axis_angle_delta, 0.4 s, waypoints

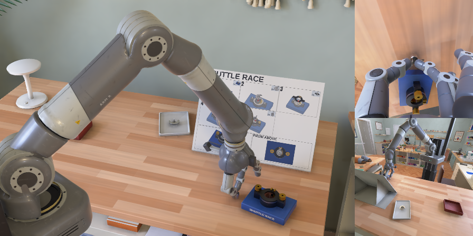R 619 -127 43, 10 2 -99, 98 17 11, 5, tips 0 -17 175, 30 95 176, 0 12 177, -30 95 176. Base. Camera -293 -786 1013, 60 59 -54, 69 -73 -3

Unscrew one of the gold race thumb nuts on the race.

position: 0.0 0.0 0.7; rotation: 0.95 0.30 0.12 0.1; gripper: 1.5; thumb: 0.0 -0.4 0.0; index: 0.0 2.7 -1.7; middle: 0.0 0.7 0.1; ring: 0.0 2.6 -1.6
